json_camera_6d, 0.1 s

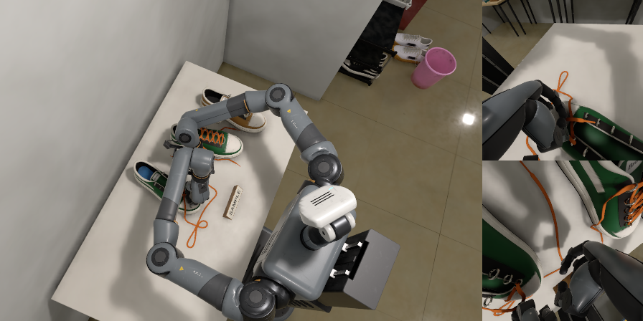R -149 79 1419, 9 99 10, 39 -13 91, 3, tips 17 32 107, 25 61 109, 6 44 75, -13 40 67. L -199 131 1392, -50 15 85, -36 -93 -4, 0, tips 17 -39 108, 24 -51 110, 6 -45 63, -14 -42 56. Base. Camera 1452, 11 -34 -93
{"right": {"position": [-0.149, 0.079, 1.419], "rotation": [-0.916, 0.037, 0.399, 0.391, -0.130, 0.911], "gripper": 0.003, "thumb": [0.017, 0.032, 0.107], "index": [0.025, 0.061, 0.109], "middle": [0.006, 0.044, 0.075], "ring": [-0.013, 0.040, 0.067]}, "left": {"position": [-0.199, 0.131, 1.392], "rotation": [-0.788, 0.325, -0.523, -0.358, -0.933, -0.041], "gripper": 0.000, "thumb": [0.017, -0.039, 0.108], "index": [0.024, -0.051, 0.110], "middle": [0.006, -0.045, 0.063], "ring": [-0.014, -0.042, 0.056]}, "base": [0.000, 0.000, 0.000]}

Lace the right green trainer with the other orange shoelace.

{"right": {"position": [-0.149, 0.079, 1.419], "rotation": [-0.916, 0.037, 0.399, 0.391, -0.131, 0.911], "gripper": 0.004, "thumb": [0.017, 0.032, 0.108], "index": [0.025, 0.061, 0.109], "middle": [0.006, 0.044, 0.075], "ring": [-0.013, 0.040, 0.066]}, "left": {"position": [-0.202, 0.135, 1.402], "rotation": [-0.738, 0.294, -0.608, -0.314, -0.946, -0.076], "gripper": 0.000, "thumb": [0.018, -0.044, 0.106], "index": [0.023, -0.045, 0.106], "middle": [0.006, -0.045, 0.063], "ring": [-0.013, -0.042, 0.056]}, "base": [0.000, 0.000, 0.000]}
